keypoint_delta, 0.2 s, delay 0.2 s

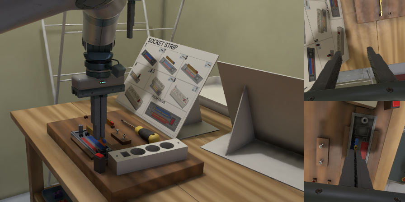R -126 387 844, 0 100 0, -83 0 -56, 2. L -99 170 1196, 0 100 0, -84 0 -55, 56. Base. Camera 463, 1 32 95, 100 -5 0

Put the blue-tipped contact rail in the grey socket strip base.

R498503501501500493508500498 L500500500 B500500500
